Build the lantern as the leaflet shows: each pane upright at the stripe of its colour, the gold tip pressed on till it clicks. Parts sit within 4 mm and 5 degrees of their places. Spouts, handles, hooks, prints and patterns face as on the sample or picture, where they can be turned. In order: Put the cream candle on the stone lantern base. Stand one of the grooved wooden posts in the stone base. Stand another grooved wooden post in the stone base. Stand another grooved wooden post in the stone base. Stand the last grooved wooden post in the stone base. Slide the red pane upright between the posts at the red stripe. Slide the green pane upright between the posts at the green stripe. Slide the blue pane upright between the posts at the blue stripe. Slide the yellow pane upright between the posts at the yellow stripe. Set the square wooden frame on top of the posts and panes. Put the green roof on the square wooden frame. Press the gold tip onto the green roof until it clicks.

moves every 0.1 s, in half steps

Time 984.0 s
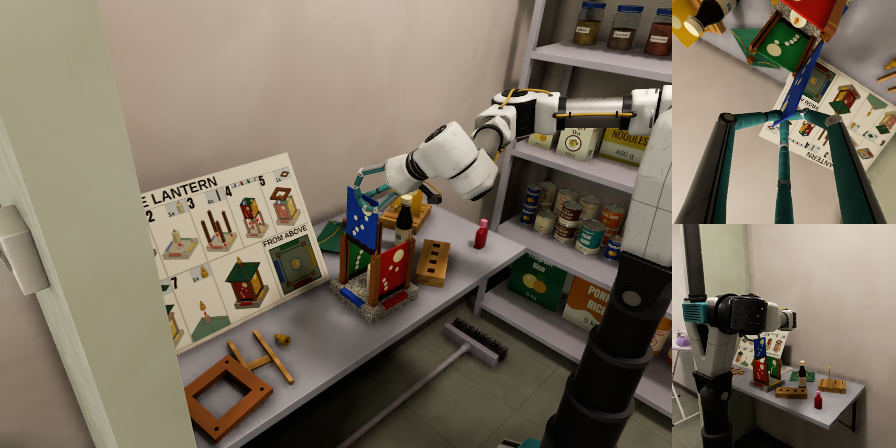C531 R519621494453564560421500438000t500491699i505503699m496503699e608580523

R502508498e498484502
hold
hold
hold
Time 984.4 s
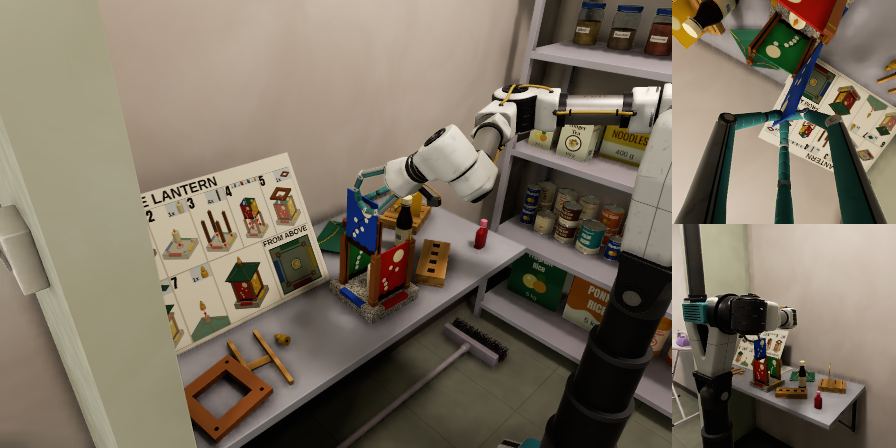C531 R519623494453564560421500438000t500491699i505503699m496503699e608578523

hold
R502510498
R502526498
R502546498
R500556500
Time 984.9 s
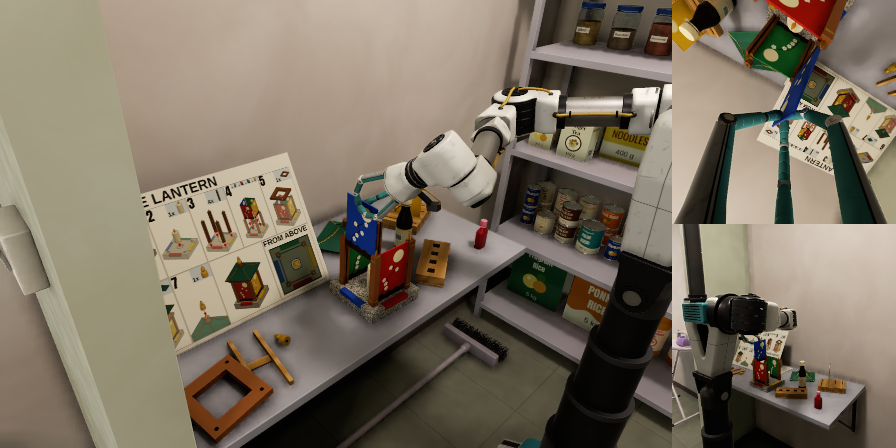C531 R519627494453565560421500439000t500491699i505503699m496503699e608580523

R500564498
R500568498
R502568498
R502568498
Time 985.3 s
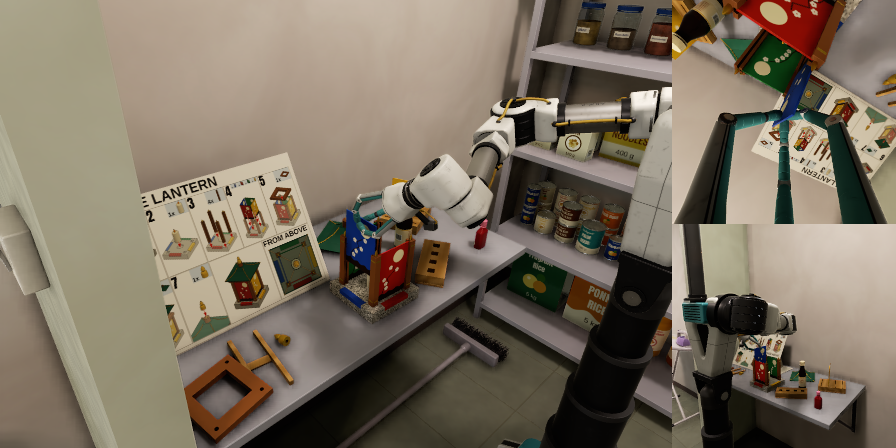C531 R519638494453565560421500439000t500491699i505503699m496503699e609587522

R502566498e506526497
R502566500498498500500
R500560500
R500552500
